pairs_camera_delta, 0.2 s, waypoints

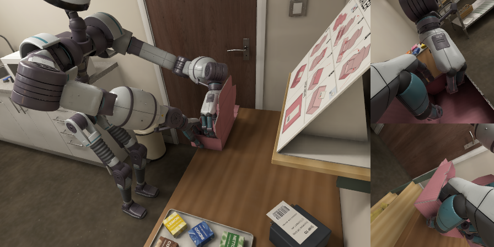R 79 91 1083, 52 79 31, 37 -54 75, 6, tips 21 44 153, 30 71 154, 6 70 154. L 128 19 1058, 25 83 49, 38 -55 74, 69, tips 21 -13 153, 30 -104 155, 6 -102 154. Base. Camera 1576, -16 -80 -58

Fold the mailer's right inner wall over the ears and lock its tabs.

R: position x=+2 y=+3 z=+0 rotation rx=-0.1 ry=-0.1 rz=+0.1 grip=-6 thumb thumb_x=+1 thumb_y=+7 thumb_z=-2 index index_x=+0 index_y=-3 index_z=-1 middle middle_x=+0 middle_y=-2 middle_z=-1 | L: position x=+4 y=+12 z=+9 rotation rx=+2.5 ry=+0.3 rz=-0.6 grip=+1 thumb thumb_x=+0 thumb_y=+0 thumb_z=+0 index index_x=+0 index_y=+14 index_z=-1 middle middle_x=+0 middle_y=-15 middle_z=+2 | base forward=+0 left=+0 turn_left=+0.0
